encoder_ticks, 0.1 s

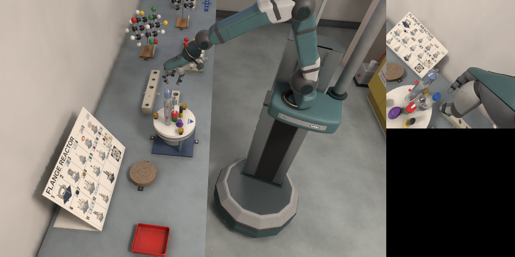R joints 71 14 108 19 0, 254 -524 345, 1 -4 -100, 33 -94 4, 17, tips 14 23 125, 15 68 126, 7 44 69. Torso joints 700. Base. Camera 1177 -126 1173, -64 -20 -74, -35 93 5
2858,2204,3279,2264,2042,17,14,23,125,15,68,126,7,44,69,700,0,0,2048

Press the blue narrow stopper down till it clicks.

2886,2126,3332,2302,2048,17,15,24,125,15,69,125,6,43,72,700,0,0,2048
